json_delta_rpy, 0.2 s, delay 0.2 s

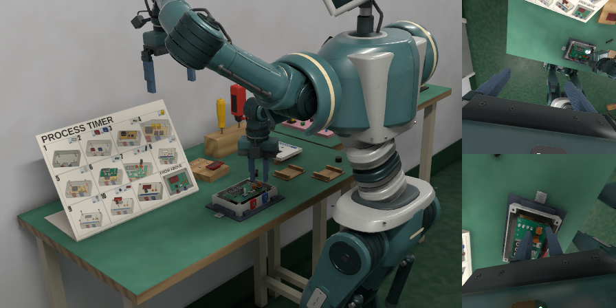R 352 27 72, 1 -1 -100, -87 -50 0, 28. L 321 345 438, 0 0 -100, 0 -100 0, 110. Base. Camera -751 1198 818, 67 -64 -38, -71 -71 -4

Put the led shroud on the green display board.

{"right": {"position": {"x": 33.7, "y": -32.1, "z": -0.2}, "rotation": {"roll": 0.2, "pitch": 0.2, "yaw": 2.5}}}
